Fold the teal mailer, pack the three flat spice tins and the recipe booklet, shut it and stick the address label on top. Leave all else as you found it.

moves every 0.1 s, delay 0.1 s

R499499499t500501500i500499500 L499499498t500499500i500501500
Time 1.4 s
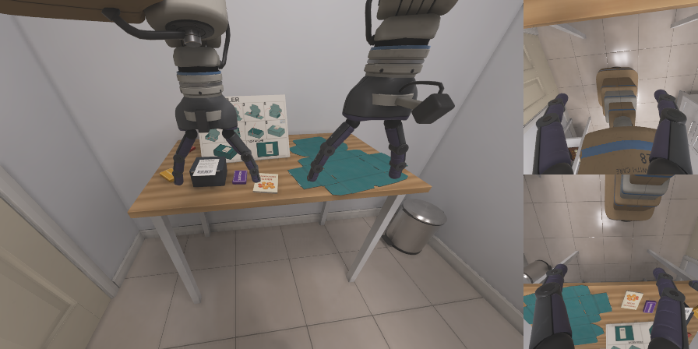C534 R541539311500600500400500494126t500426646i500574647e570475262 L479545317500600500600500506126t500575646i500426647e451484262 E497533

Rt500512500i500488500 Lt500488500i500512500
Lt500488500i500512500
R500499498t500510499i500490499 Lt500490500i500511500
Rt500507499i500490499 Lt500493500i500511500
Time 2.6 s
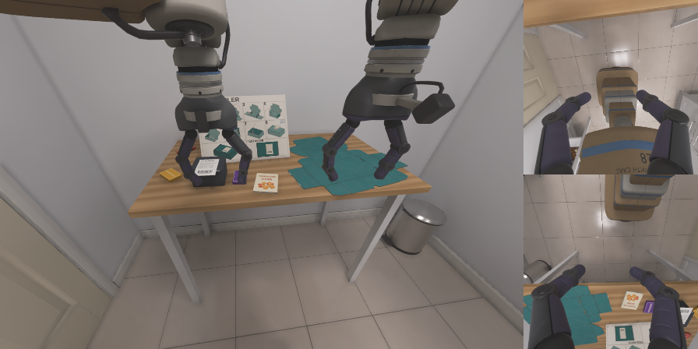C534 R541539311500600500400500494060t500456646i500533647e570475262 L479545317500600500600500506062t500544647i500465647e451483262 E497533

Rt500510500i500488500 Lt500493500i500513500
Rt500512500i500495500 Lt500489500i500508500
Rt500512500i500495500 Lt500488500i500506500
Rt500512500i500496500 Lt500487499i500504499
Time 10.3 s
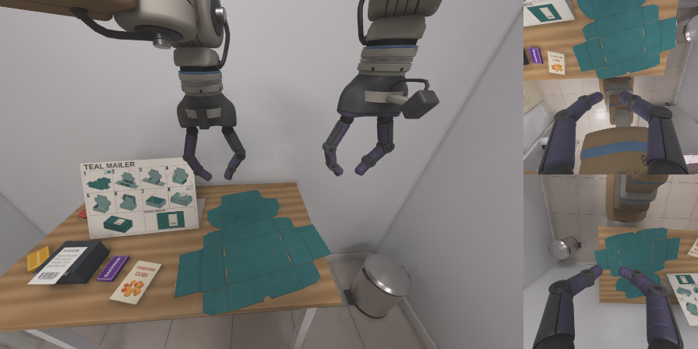C534 R540538315500600500400500494023t500479646i500519646e567477266 L478545321500600500600500506024t500521646i500481647e448481260 E497533

hold
hold
hold
hold
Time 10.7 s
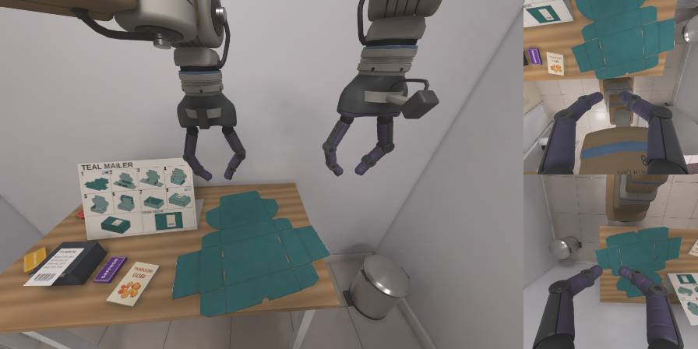C534 R540538315500600500400500494023t500479646i500519646e568477267 L479545321500600500600500506024t500521646i500481647e449481261 E497533

hold
hold
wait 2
E501503
E504520
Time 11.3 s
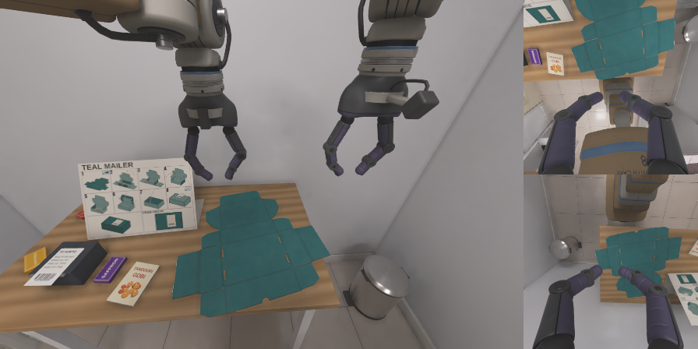C534 R541538315500600500400500494023t500479646i500519646e568477267 L479545321500600500600500506024t500521646i500481647e449481261 E497533

E509546
E512567
E513569
E509549
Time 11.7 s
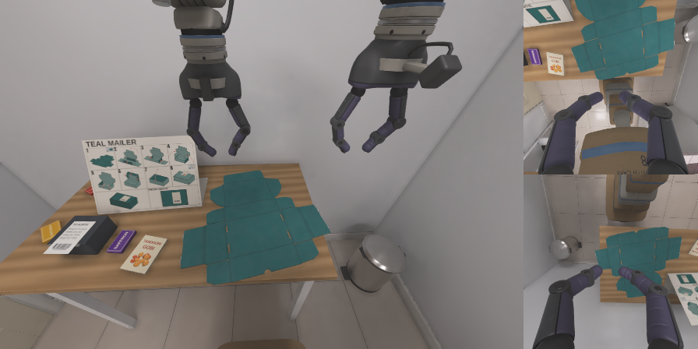C545 R544534316500600500400500498023t500479646i500519646e569473266 L482541324500600500600500502024t500521646i500481647e450477265 E499544

hold
hold
hold
hold
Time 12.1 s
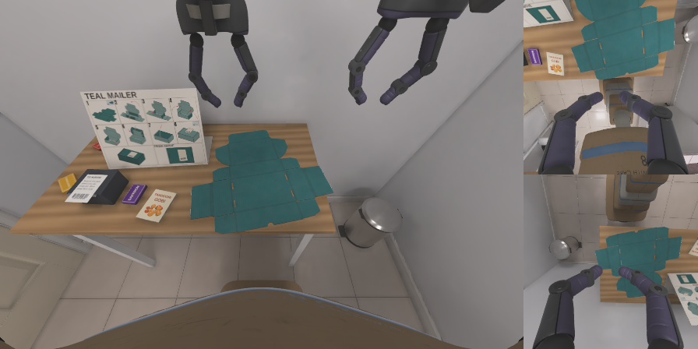C552 R546531317500600500400500500023t500479646i500519646e570470267 L484538327500600500600500500024t500521646i500481647e451474268 E500552

hold
hold
R500508503502500501500 L495507501499493498500t500495500i500504500
R500518509504500502500e524508511 L491516503497484496500
R501528516506500504500e533514517 L487526507496475493500t500498500i500505499
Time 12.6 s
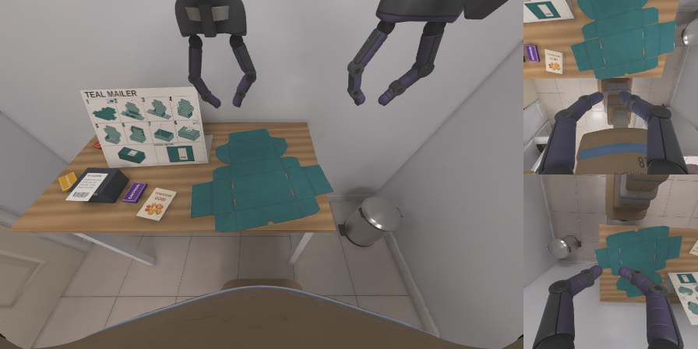C552 R546535319499600502400499500023t500479646i500519646e575472269 L483541328503600498599498511017t500517646i500483647e448475271 E500552

R500535520508500505500 L483533509495469492500t500490496i500517493
R500538521509500506500 L481536509494467491500t500496499i500506498
R500539521510499506500 L481537508494466491500t500491497i500511496e457521530
R500539521510499505500 L480537508494465491500t500505502i500491504
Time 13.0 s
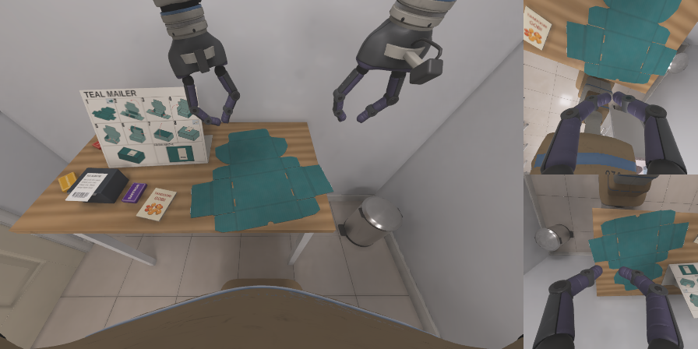C552 R546552329491599514400491499023t500479646i500519646e590481277 L476557332517598494582489556000t500510644i500494643e432481282 E500552

R500539521510500505500 L480537508494465491500
R500540521510500506500 L481537508494465491500
R501540522509500506500 L481537509494465491500t500502501
R502540522509499505500 L482537509494465491500i500499500
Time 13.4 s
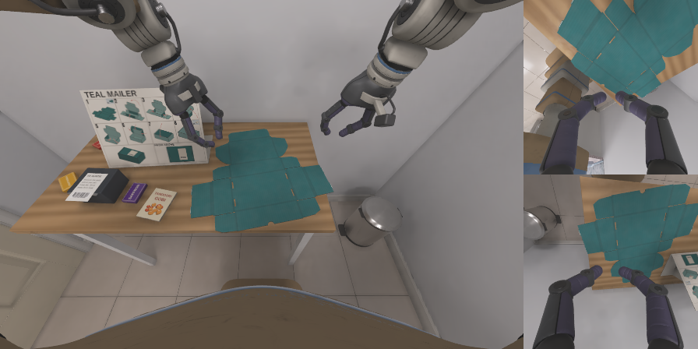C552 R546569339484595527401484497023t500479646i500519646e598492284 L468573336532595498542488590014t500516646i500485647e413493290 E500552

R502540522510499505500e512528513 L482537508495465491500
R502541522510500505500e511529512 L481537508495465491500
R502540522510500505500e510532512 L481537508494464491500
R502541522510499505500e508534512 L482537508494464490500
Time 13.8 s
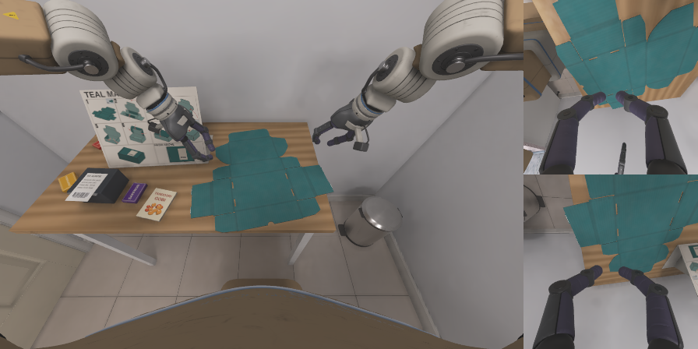C552 R546586349477589538403477494023t500479646i500519646e603504289 L461589340543590510491494599014t500516646i500485646e397508291 E500552

R503541522510499505500 L483537508494465490500
R503540522510500505500 L483537508494466491500
R503542523510500506500 L483538508494465491500e483531496
R503541523510499505500 L483536508495465491500e487529496
